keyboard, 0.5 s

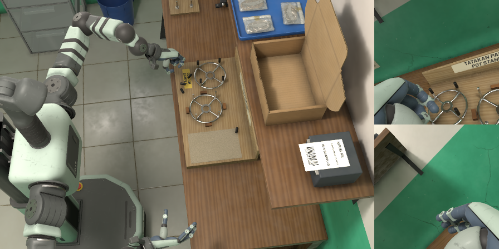R -65 1387 384, 42 -9 90, 91 11 -41, 81, tips 13 -10 103, 18 89 104, 3 90 105, -11 90 102. L -83 1423 977, 25 93 -27, -80 5 -59, 10, tips 14 -23 90, 15 -55 91, 5 -36 62, -8 -34 55. Base. Camera 1634, -3 89 46, 100 3 0

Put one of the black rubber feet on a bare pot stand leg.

L> d6 f38 w9 i16 e4 j12 thumb 0 3 2 index -1 -6 3 middle -1 0 1 ring 0 0 1
